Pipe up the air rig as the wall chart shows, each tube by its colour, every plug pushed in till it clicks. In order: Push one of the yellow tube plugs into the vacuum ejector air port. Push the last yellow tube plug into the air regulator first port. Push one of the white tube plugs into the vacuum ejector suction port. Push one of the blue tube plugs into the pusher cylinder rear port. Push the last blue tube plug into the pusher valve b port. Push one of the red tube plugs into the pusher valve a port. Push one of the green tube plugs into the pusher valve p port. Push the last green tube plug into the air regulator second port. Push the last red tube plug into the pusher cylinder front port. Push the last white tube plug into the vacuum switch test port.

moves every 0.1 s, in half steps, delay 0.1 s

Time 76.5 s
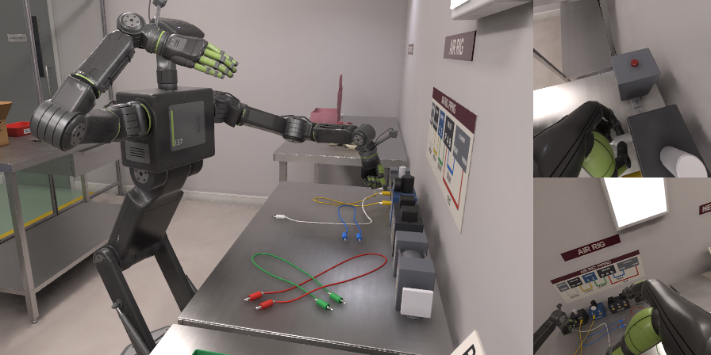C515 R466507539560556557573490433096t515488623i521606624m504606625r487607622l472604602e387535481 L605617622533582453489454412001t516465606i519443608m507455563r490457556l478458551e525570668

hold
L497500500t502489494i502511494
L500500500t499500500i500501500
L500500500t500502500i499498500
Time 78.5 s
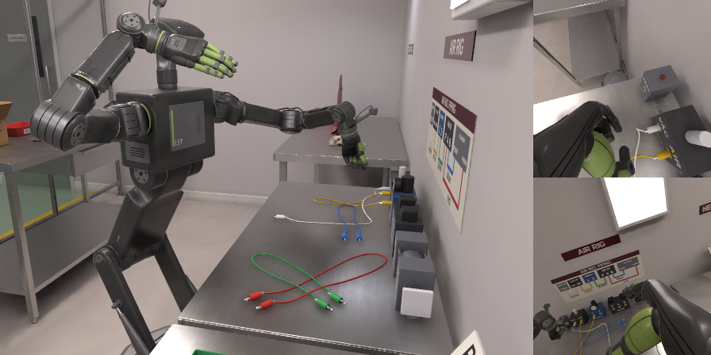C515 R466507539560556557573490433096t515488623i521606624m504606625r487607622l472604602e387535481 L587599627533582453489453412013t517473606i518433608m507457574r490460566l479461560e522565684

B502495500
B504487500
B507478500
B510469500
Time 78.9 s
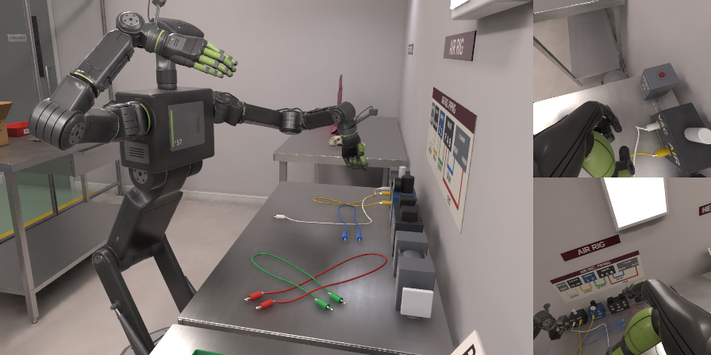C515 R465506537560556557574489433096t515488623i521606624m504606625r487607622l472604602e387535479 L587599624533581452489453412013t517473606i518433608m506457575r490460566l479461560e521565681

B513460500
B515453499
B517447499
B518443500
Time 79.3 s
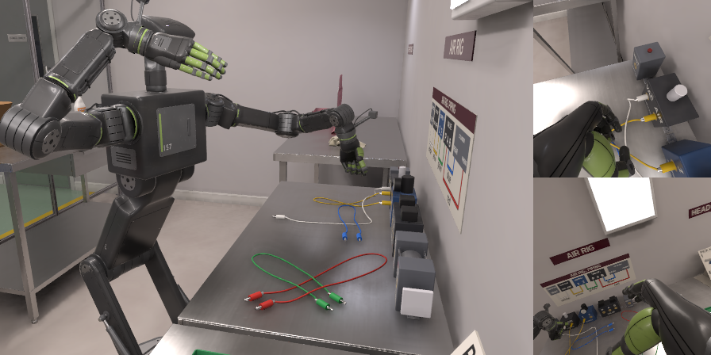C515 R460507516560556557573490433096t515488623i521606624m504606625r487607622l472604602e382535462 L582599604533582452489453412013t517473606i518433608m506457575r490460566l479461560e517565664

B519439500
B519438499
B520438499
B520438500
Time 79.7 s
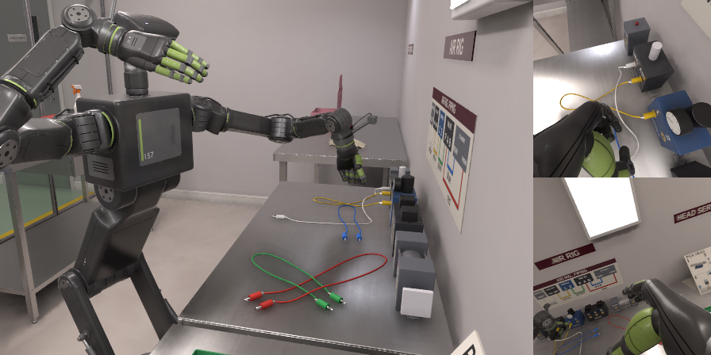C515 R453507490560556557573490433096t515488623i521606624m504606625r487607622l472604602e375535436 L575599577533582452489453412013t517473606i518433608m506457575r490460566l479461560e510565638

B519440500
B518443500
B516449499
B514456499
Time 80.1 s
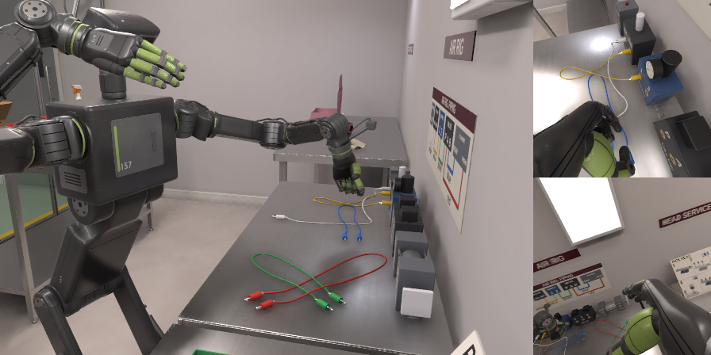C515 R446507463560556557573490433096t515488623i521606624m504606625r487607622l472604602e368535409 L568599551533582453489454412013t517473606i518433608m506457575r490460566l479461560e504565611

B511464500
B509471500
B507480500
B504490500
